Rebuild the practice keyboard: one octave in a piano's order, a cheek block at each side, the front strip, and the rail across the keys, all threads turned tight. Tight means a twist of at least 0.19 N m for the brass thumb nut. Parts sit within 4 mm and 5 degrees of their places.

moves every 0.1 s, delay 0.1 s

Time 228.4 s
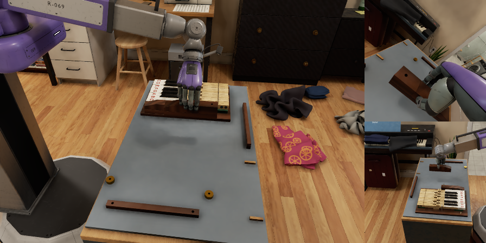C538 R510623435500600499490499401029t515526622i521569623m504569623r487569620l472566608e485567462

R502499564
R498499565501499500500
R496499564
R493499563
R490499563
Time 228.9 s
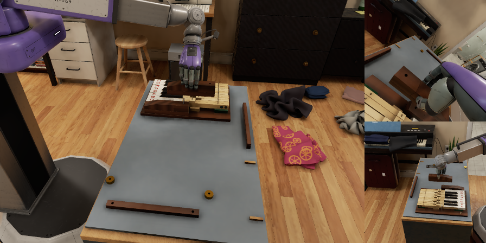C538 R511623469500600499491499400029t515526622i521569623m504569623r487569620l472566608e486567491

R486499563
R484499562500499501500
R481499561
R479500560
R479502554
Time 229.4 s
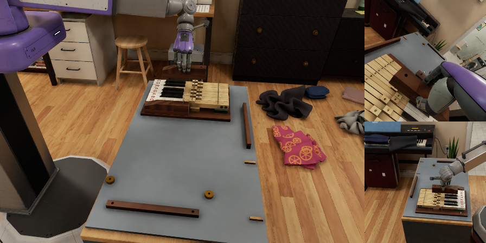C538 R504623503500600498492498400029t515526622i521569623m504569623r487569620l472566608e481567520

R480504548
R483507537501499500500
R488508524
R493508512
R497506503
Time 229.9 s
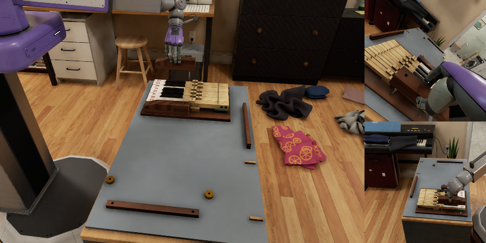C538 R495626525500600498493498400029t515526622i521569623m504569623r487569620l472566608e473570539

R499503500
hold
hold
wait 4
R499499498
hold
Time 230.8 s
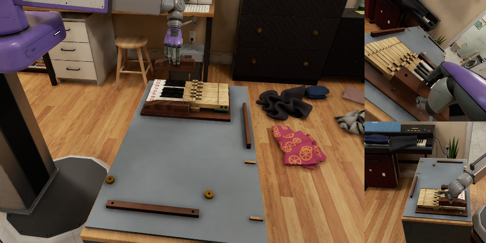C538 R494628527500600499493499400029t515526622i521569623m504569623r487569620l472566608e473572540

hold
R500498499
hold
R499499499501502501500
R499501500501503501500
R499502499501502500500
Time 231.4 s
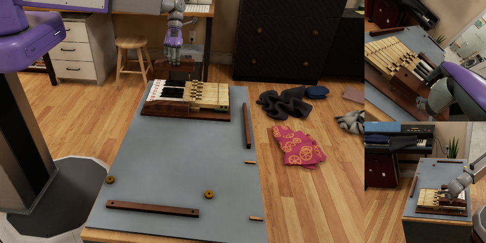C538 R494628526499600499492499400029t515526622i521569623m504569623r487569620l472566608e473572540

R499504499m500493498r501495499
R499504499
R500504500
R500502499
hold
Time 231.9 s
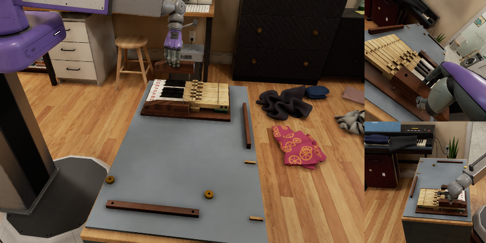C538 R494631526499600500490500400029t515526622i521569623m504569623r488569620l472566608e474573540

R499499499
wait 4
R500500500
R500502500500501501500
R499504499
R499504499500500500500
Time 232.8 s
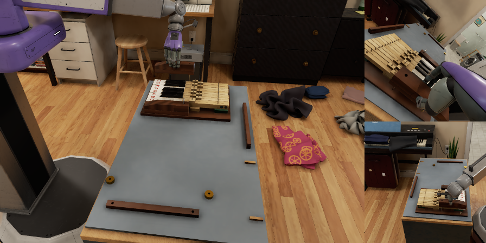C538 R494632527499600500490500401029t515526622i521569623m504569623r488569620l472566608e474575540

R500503499
R500503499
R500504499
R499504499
R499504499
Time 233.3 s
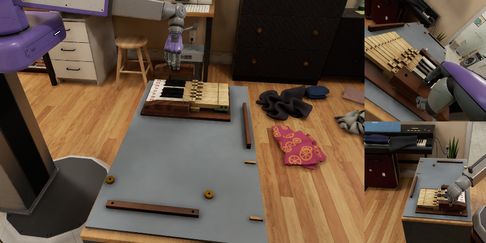C538 R494634526499600500490500401029t515526622i521569623m504569623r488569620l472566608e474577540

R499504499
R500504500
R500504500
R499504499
R499504499
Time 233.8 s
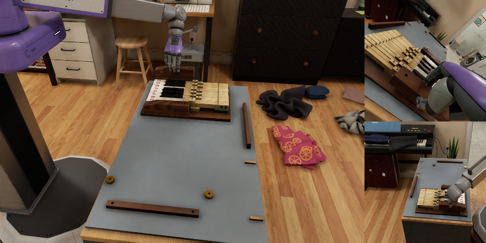C538 R494637527498600500490500401029t515526622i521569623m504569623r488569620l472566608e475580540

R500504499
R500504499
R499504499
R499504499
R500503499
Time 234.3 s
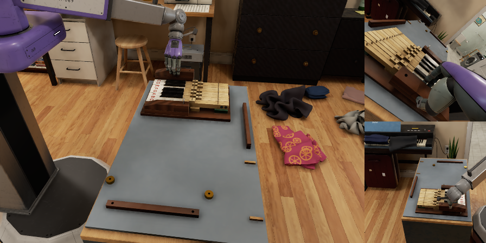C538 R494640526499600500490500401029t515526622i521569623m504569623r488569620l472566608e475582540

R500504499500499500500
R499504499i499486497m501492497
R499504499
R500504499
R500504499
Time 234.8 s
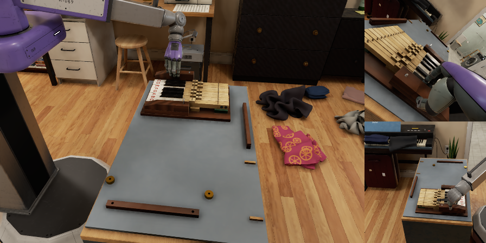C538 R494643526498600500491499400029t515526622i520569623m504569622r488569620l472566608e474585540

R500504499
R499503500
R499504500
R499504499
R500504499
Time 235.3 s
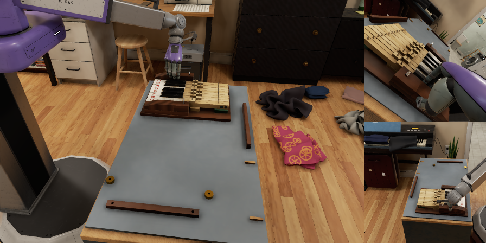C538 R494646526499600500491499400029t515526622i520569623m504569622r488569620l472566608e475587540

R500502499
Rt501523492i500486497
R499499499
hold
hold
R500499499t500512497i500493499m500496499r500497499
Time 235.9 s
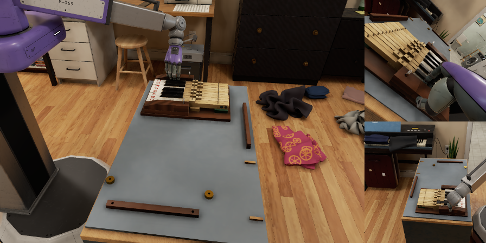C538 R494647526499600500491500400029t515526622i521569623m504569622r488569620l472566608e475588540

Rt499500500i499500500m500501500r500501500
Rt500499500i500501500l500501500
Ri500501500m500501500r500501500
Ri500501500m500501500r500501500l500502500
Rt500500499i500501500m500501500r500502500l500502500
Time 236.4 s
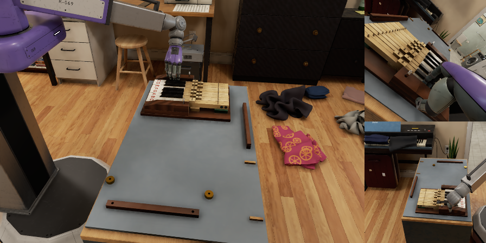C538 R494647526498600500491499400033t515523622i520571623m504571622r487570620l472567608e475588540

Rt500495500i500505500m500505500r500505500l500506500
Rt500495500m500505500r500506500l501506500
Rt500497500i501503500m500505500r500504500l500507499
hold
Rt500501500
Rm499504501r500500499
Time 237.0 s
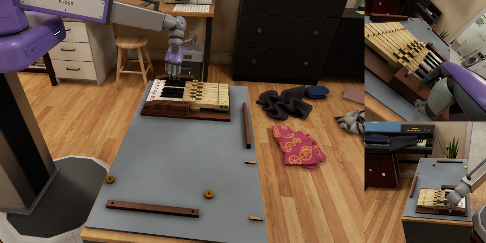C538 R494647526498600500491499400041t515519622i521576623m504575622r487576620l472576607e475588540

hold
Rm499505501
Ri500499500
R499496499m500505501
R499489499
R499479499m500505501
R499470499m500502501
R500463499m500497500
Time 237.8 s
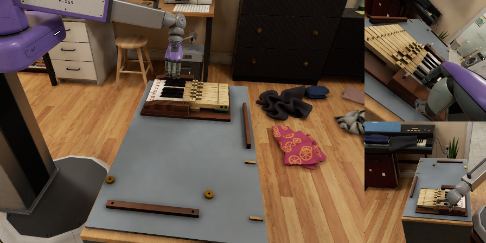C538 R494643526498600500491499400042t515520622i521575623m504580623r487576619l472577607e475585540

R500460499m500495499
R500467500
R499483500
hold
hold
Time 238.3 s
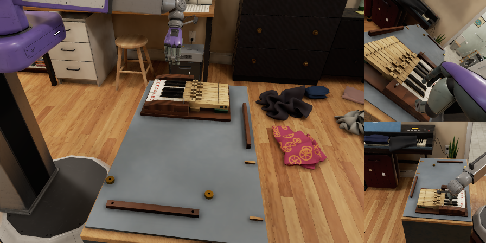C538 R494627526499600500491500400040t515520622i521575623m504576623r487576619l472577607e474571539

hold
Rt500499500i500502500
Rt500493501i501509500m500505501r500495499l501500500
Rt500483502i501519499m501514502r501482494l502488500
Rt500475501i502524497m502523501r502466479l506469490
Rt500478499i502519496m502524499r503466468l508460472
Rr503477472l506472470
